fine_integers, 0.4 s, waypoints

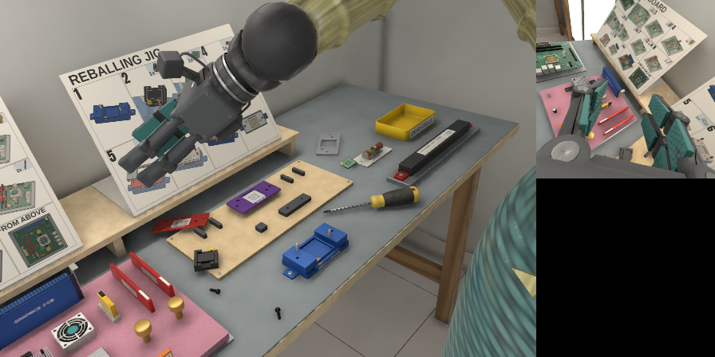R 567 207 295, 53 62 -58, 79 -61 7, 61. Camera 32 380 570, 70 -48 -53, -60 -79 -9
56725,20702,29510,-22376,-11520,-11996,6066

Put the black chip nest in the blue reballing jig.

63917,16307,17034,-23366,-12849,-9120,6079
